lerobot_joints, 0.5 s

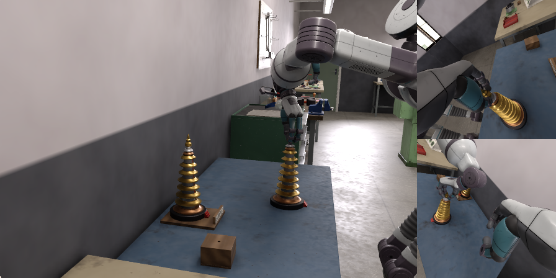R joints 149 74 -104 138 92 -64 35, 506 -195 471, 2 2 -100, 83 55 3, 13, tips 24 35 133, 26 81 136, 9 54 93. L joints 131 30 -115 113 111 -106 -162, 545 141 282, -3 2 -100, 51 -86 -3, 13, tips 23 -43 153, 33 -79 154, 8 -73 154. Torso joints 484. Base. Camera 464 1707 603, 26 -94 -21, -96 -26 1
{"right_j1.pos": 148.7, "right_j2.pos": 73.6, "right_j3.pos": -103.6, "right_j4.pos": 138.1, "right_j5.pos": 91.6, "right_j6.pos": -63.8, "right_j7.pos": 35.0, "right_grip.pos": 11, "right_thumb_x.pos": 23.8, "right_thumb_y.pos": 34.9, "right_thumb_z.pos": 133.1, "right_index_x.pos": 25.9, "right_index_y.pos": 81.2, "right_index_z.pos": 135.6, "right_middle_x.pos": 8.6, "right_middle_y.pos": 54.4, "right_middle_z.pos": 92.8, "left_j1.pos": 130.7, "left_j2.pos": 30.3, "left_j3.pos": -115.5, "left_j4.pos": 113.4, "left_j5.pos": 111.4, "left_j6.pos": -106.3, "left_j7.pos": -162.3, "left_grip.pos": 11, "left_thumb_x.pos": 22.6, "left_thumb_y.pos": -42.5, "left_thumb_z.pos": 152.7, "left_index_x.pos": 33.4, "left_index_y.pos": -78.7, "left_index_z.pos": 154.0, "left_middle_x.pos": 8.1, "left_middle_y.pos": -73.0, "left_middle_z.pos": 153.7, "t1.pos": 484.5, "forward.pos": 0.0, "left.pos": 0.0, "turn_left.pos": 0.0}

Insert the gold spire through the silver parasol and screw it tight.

{"right_j1.pos": 148.9, "right_j2.pos": 73.6, "right_j3.pos": -103.4, "right_j4.pos": 138.2, "right_j5.pos": 91.7, "right_j6.pos": -64.0, "right_j7.pos": 35.0, "right_grip.pos": 11, "right_thumb_x.pos": 23.8, "right_thumb_y.pos": 34.8, "right_thumb_z.pos": 133.1, "right_index_x.pos": 25.9, "right_index_y.pos": 81.2, "right_index_z.pos": 135.5, "right_middle_x.pos": 8.6, "right_middle_y.pos": 54.4, "right_middle_z.pos": 93.0, "left_j1.pos": 132.0, "left_j2.pos": 30.0, "left_j3.pos": -116.3, "left_j4.pos": 114.3, "left_j5.pos": 110.7, "left_j6.pos": -106.1, "left_j7.pos": -163.6, "left_grip.pos": 0, "left_thumb_x.pos": 22.5, "left_thumb_y.pos": -57.5, "left_thumb_z.pos": 147.7, "left_index_x.pos": 32.5, "left_index_y.pos": -70.6, "left_index_z.pos": 152.0, "left_middle_x.pos": 8.1, "left_middle_y.pos": -67.9, "left_middle_z.pos": 151.7, "t1.pos": 482.9, "forward.pos": 0.1, "left.pos": 0.0, "turn_left.pos": 0.0}
